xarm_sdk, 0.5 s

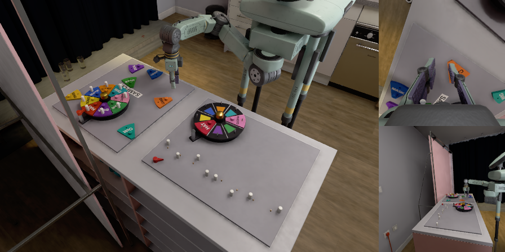R 475 -343 94, 0 1 -100, 85 53 0, 30. Base. Camera 1235 345 855, -54 -43 -72, -61 79 -1
arm.set_servo_cartesian([475.4, -342.6, 93.8, 179.8, -0.4, 121.8])
arm.set_gripper_position(215)
base.move(0.0, 0.0, 0.0)

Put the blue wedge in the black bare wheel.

arm.set_servo_cartesian([435.4, -464.5, 88.0, 179.8, 0.2, 103.0])
